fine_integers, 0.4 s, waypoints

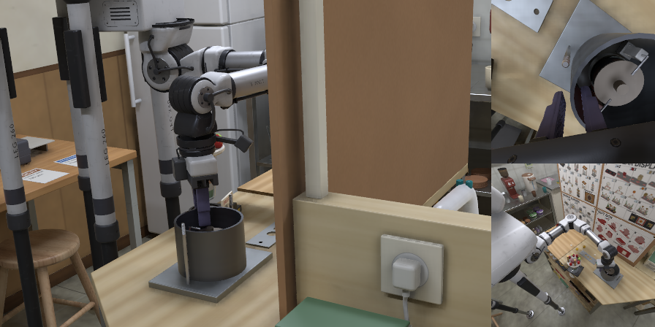R 501 -394 86, 0 -1 -100, 60 -80 1, 22. Base. Camera 1065 -1463 551, -39 87 -29, 92 39 -6
50115,-39426,8573,29716,10001,-2,2189,0,0,0

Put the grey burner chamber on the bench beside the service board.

50100,-39381,8045,29715,9994,0,0,-14,-10,0
